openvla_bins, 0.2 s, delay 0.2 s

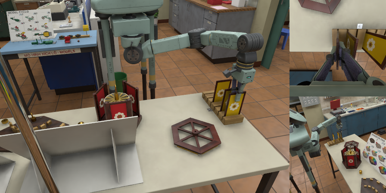R 407 3 913, 4 84 54, -19 -53 83, 4. Base. Camera 644, -3 -84 -54

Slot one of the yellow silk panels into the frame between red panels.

127 119 121 128 129 128 0 128 128 128
